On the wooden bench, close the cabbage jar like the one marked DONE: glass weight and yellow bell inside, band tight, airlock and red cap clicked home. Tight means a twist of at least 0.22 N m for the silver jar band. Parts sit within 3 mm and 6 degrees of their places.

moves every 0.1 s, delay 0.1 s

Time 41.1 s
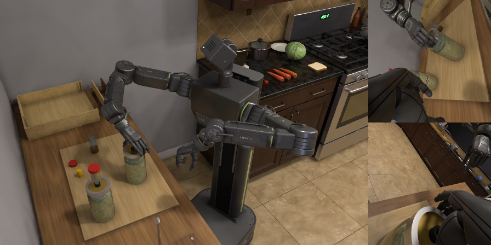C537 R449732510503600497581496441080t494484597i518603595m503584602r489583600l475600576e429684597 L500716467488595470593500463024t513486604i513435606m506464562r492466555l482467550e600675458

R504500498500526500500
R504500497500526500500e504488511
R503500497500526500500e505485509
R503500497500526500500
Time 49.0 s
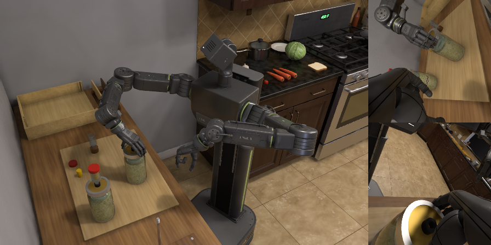C537 R446731508500600500594500466080t512490602i518590604m503589604r489586602l476585587e429688586 L500716467488595470593500463024t513486604i513435606m506464562r492466555l482467550e600675458

R501501501500560500500e501486543
R501501501499567500500i499492503
R501501501499569499500
R501502501499569499500 L500500500
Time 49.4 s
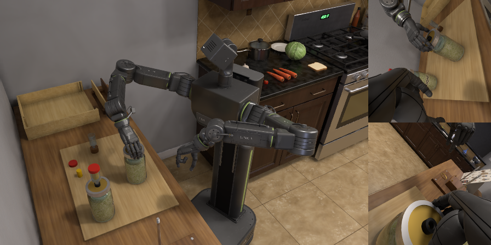C537 R446731508499600501555502416080t512489603i518592603m503589605r489585602l476585587e429684598 L501716467488595470593500463024t513486604i513435606m506464562r492466555l482467550e600675458

R502502501499569499500t502507502i499492503m501500500e509474510
R502502500498569500500t502506502i499493503
R501501500498569500500t502505502
R501501500498570501500t502504501i499493502m500501500
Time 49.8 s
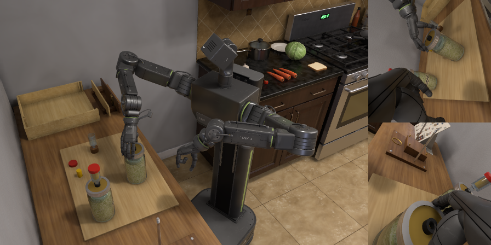C537 R446731508500600502481502402080t512488603i518593603m504589605r489585602l476585587e432675603 L500716466488595470593500463024t513486604i513435606m506464562r492466555l482467550e600675458

R500501501499570501500t502503501i499494502m499501500e517468454
R501501501499570501500t502507502i499492503m499499500e525463444
R501501501500570502500e539452437
R501501502500567502500t502506502e551449436
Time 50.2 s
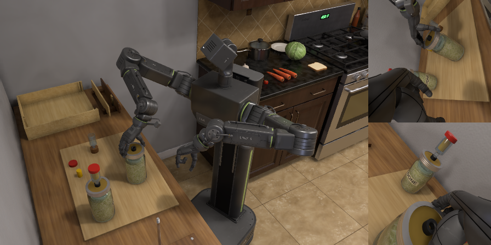C537 R446731507502600500418502442080t513488603i518592603m503589605r489585602l476585587e436666591 L500716467488595470593500463024t513486604i513435606m506464562r492466555l482467550e600675458

R501500502500549502500t502504501i499494502e545460451
R501500502t501502501m501500500
R501500502501512501500t501501500i499494502
Ri499495502m500501500
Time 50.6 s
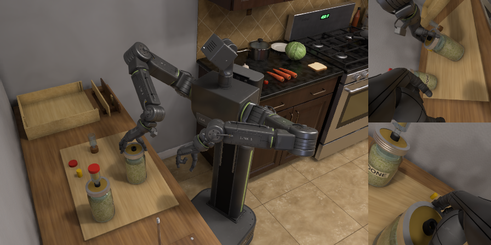C537 R446731507500600500401500489080t513488603i518592603m503589605r489585602l476585587e449652576 L501716466488595470593500463024t513486604i513435606m506464562r492466555l482467550e600675458

Rt501504501i499494502
R502501502500501500500t500507502i499493502m500499500
hold
Rt500504501i500494502m500499500
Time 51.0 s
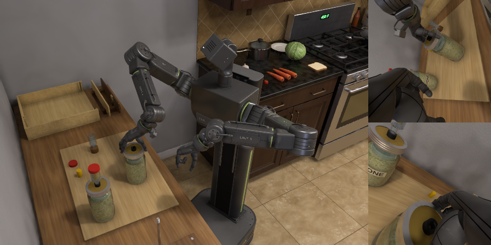C537 R446731508500600500400500492080t513489603i518591603m503590605r489585602l476585587e450652574 L500716466488595470593500463024t513486604i513435606m506464562r492466555l482467550e600675458

Rt500502501i500495502
Rt500501500i500498501
Rt500501500i499499500
Rt501500500i499499500m500501500r500501500l500501499
Rt500498500i499500500m500502500r500502500l500502499
Rt500498500i500502499m500503499r500503500l500503498
Rt500498499i500504497m500504498r500504500l500503498
Rt500493496i500508493m500508495r500511496l500509493
Rt500492495i499511490r500511495l500509493
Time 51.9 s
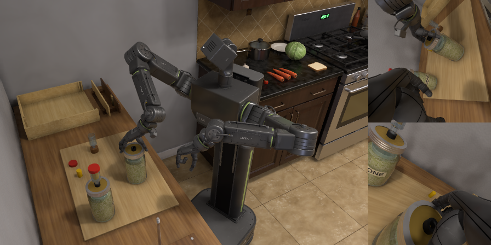C537 R446731508500600500400500492080t513486602i518595602m503593603r489589602l476588585e450652574 L500716466488595470593500463024t513486604i513435606m506464562r492466555l482467550e600675458

Rt500495496i500508492l500508494
Ri500502498l500502499
Rt499500500i500497503
Rt500500501i500494505
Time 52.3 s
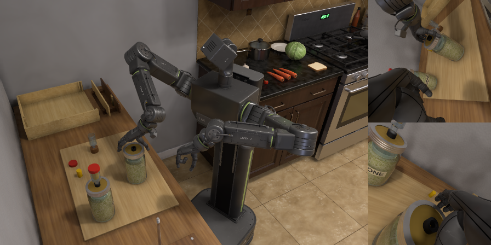C537 R446732508500600500400500492080t513480598i518603594m503599600r489599597l476597579e450652574 L500716466488595470593500463024t513486604i513435606m506464562r492466555l482467550e600675458

R500499501500488500500
R500499501500467500500t500501500
R500500501500447499500e465526546
R501500502500436499500e452548559
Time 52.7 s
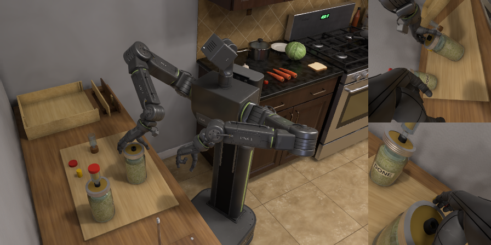C537 R446732507500600501404500472080t513480598i518598599m503599600r489599597l476596580e449652577 L501716466488595470593500463024t513486604i513435606m506464562r492466555l482467550e600675458

R500499502499431500500e453560562
R498499503498430500500e463560557
R498498502498430501500
R498498502498429500500
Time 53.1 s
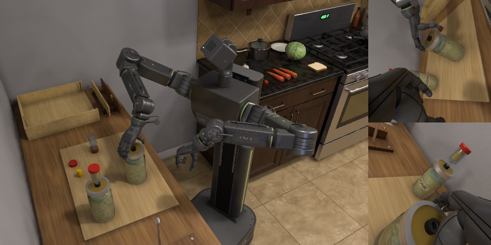C537 R447732508501600502449503414080t513481598i518598599m503599600r489599597l476596580e435668595 L500716467488595470593500463024t513486604i513435606m506464562r492466555l482467550e600675458

R499498501497429500500
R499498499497429499500
R499498499497429499500
R499498499497429498500
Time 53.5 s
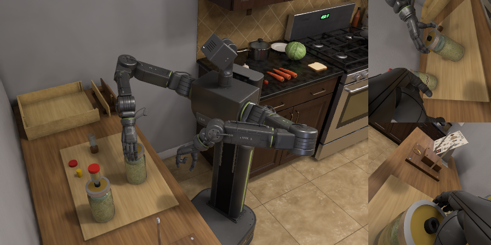C537 R446732508499600503526503403080t513481598i518598599m503599600r489599597l476596580e430680603 L500716467488595470593500463024t513486604i513435606m506464562r492466555l482467550e600675458

R501498499498429498500e496518460
R502498500498428498500
R503498500498440498500e503505453
R503498500499461498500
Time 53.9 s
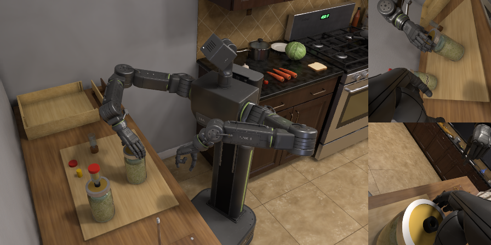C537 R446732508499600501586502450080t513481598i518598599m503599600r489599597l476596580e428687593 L500716467488595470593500463024t513486604i513435606m506464562r492466555l482467550e600675458

hold
hold
hold
hold
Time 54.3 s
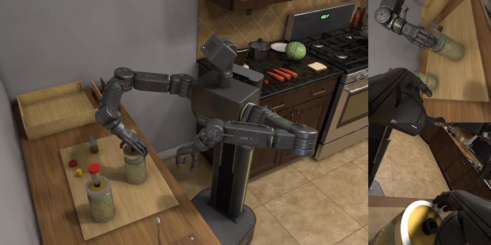C537 R446732508500600500596500472080t513481598i518598599m503599600r489599597l476596580e429687585 L500716467488595470593500463024t513486604i513435606m506464562r492466555l482467550e600675458

Rt500502501i500499501m500497502r500497502l500498502
Rt500507505i500493505m500492505r500491505l500493505
Rt500510506i500490506m500489505r500489505l500491506
Rt500503501i500498500m500499500r500496502l500496503
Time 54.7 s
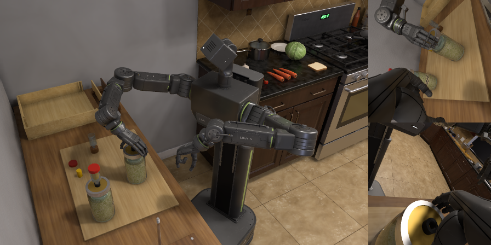C537 R446732508500600500596500472080t513484601i518595601m503595603r489594600l476592583e429687585 L500716467488595470593500463024t513486604i513435606m506464562r492466555l482467550e600675458

Rt500502501i500496502m500499501r500499501l500498501
Rt500504501m500501500r500497500l500497502
Rt500509503i500494502m500497501r500495501
Rt500510503i500494502
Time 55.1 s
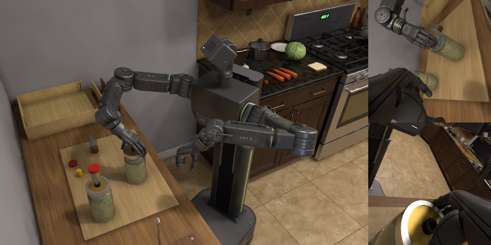C537 R446732508500600500596500472080t512487602i518592603m503592604r489589602l476587586e429687585 L500716467488595470593500463024t513486604i513435606m506464562r492466555l482467550e600675458

hold
R500501501500504500500
R500502501500510500500
R500502501500527501500t501510503
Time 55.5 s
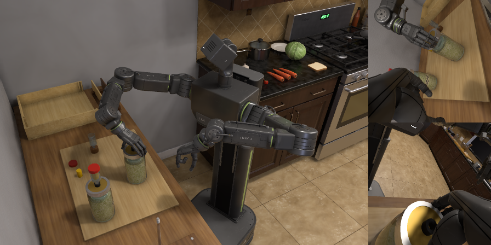C537 R446731508501600500595500470080t512487602i518591603m504590604r489586602l476585587e429687585 L500716467488595470593500463024t513486604i513435606m506464562r492466555l482467550e600675458

R500502501500544501500e498494533
R500502501500556501500
R500502501500562500500
R501502501499564500500e506478534
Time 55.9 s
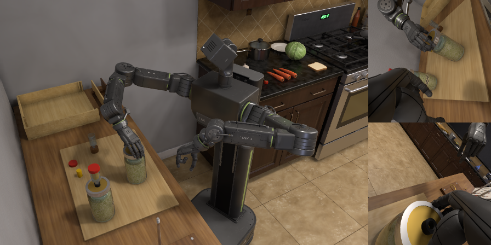C537 R446731508499600501572501430080t512488603i518592603m504590604r489586602l476585587e429686594 L501716467488595470593500463024t513486604i513435606m506464562r492466555l482467550e600675458

R501502501499564499500
R502502502499564499500t502509502i498494502e509474514
R502502501499564500500
R502502501499565500500
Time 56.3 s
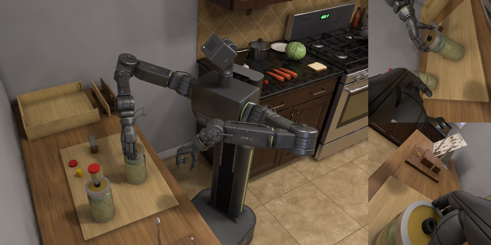C537 R446732508500600501509501400080t512489603i518592603m503590604r489586602l476585587e431678603 L500716467488595470593500463024t513486604i513435606m506464562r492466555l482467550e600675458

R501501500499562501500t503507502
R501501500498545501500
R501501500499526501500t502505502
Rt502504501i501495502
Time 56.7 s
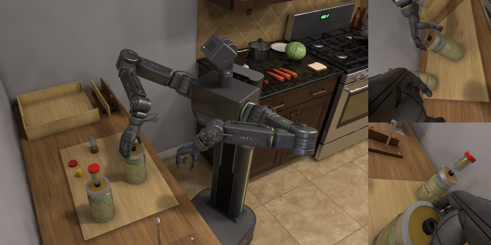C537 R446732508500600500450500413080t512489603i517592603m503590604r489586602l476585587e433671599 L500716467488595470593500463024t513486604i513435606m506464562r492466555l482467550e600675458

Rm500501500
Rt502507502
Rt501509503i500495502m500499501
Rt501507503
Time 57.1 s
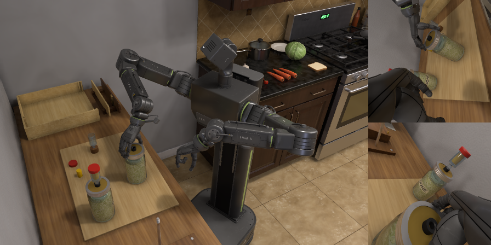C537 R446732508500600500445500416080t513488603i518591603m503591604r489586602l476585587e434670597 L500716467488595470593500463024t513486604i513435606m506464562r492466555l482467550e600675458

Rt502508502i499494502m500499500
Rt502509503
Ri500495502
R500502501
R500503500500501500500
